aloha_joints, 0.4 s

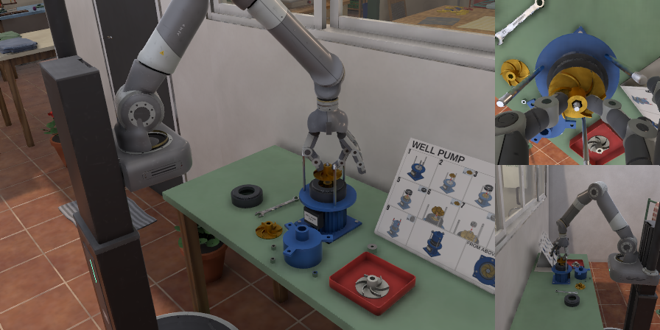R joints 14 30 -16 110 -1 48 -13, 514 -232 213, 0 0 -100, 80 -59 0, 20, tips 0 -23 175, 30 95 176, 0 20 178, -30 94 176. Torso joints 839. Camera -330 -1245 891, 44 78 -45, 85 -53 -8
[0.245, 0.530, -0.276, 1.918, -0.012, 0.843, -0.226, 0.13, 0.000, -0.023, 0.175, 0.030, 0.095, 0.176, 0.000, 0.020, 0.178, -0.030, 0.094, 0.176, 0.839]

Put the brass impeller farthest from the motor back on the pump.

[0.259, 0.579, -0.258, 1.926, 0.028, 0.773, -0.222, 0.03, 0.000, -0.012, 0.172, 0.030, 0.095, 0.176, 0.000, 0.003, 0.171, -0.030, 0.094, 0.177, 0.839]
